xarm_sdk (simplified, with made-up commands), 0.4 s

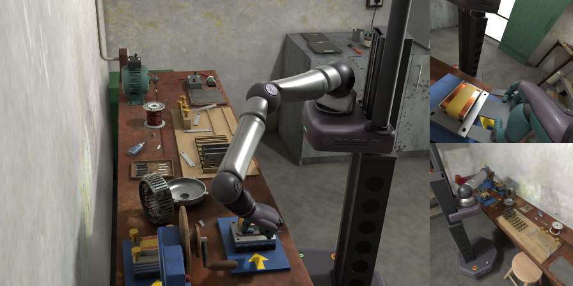R 308 482 111, 5 -24 -97, -98 -20 0, 21, tips 17 21 108, 17 70 109, 6 45 63, -11 43 56, -22 42 50. Base. Camera 387 1650 994, 4 -89 -46, -100 -5 2
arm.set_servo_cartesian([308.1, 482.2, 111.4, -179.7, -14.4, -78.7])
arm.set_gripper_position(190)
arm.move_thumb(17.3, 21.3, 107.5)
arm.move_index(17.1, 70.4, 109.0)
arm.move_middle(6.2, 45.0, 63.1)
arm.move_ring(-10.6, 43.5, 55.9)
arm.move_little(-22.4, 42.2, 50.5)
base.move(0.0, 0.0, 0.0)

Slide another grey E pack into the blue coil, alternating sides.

arm.set_servo_cartesian([309.2, 482.2, 94.7, -179.5, -14.2, -78.7])
arm.set_gripper_position(56)
arm.move_thumb(18.9, 42.6, 98.0)
arm.move_index(20.7, 50.8, 99.1)
arm.move_middle(6.2, 45.0, 63.0)
arm.move_ring(-10.8, 43.7, 55.8)
arm.move_little(-22.0, 42.2, 50.4)
base.move(0.1, -0.2, 0.0)
